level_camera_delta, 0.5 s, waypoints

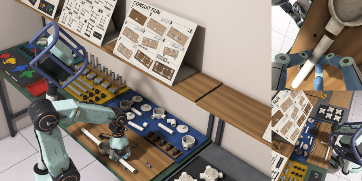R -75 1259 1185, 4 100 -5, 73 0 68, 11, tips 0 -19 145, 5 10 141, -6 10 141. Base. Camera 1294, 0 58 81, 100 0 0

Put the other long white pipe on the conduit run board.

R502493497494499494502t500527483i480481480m521481479 B500500500
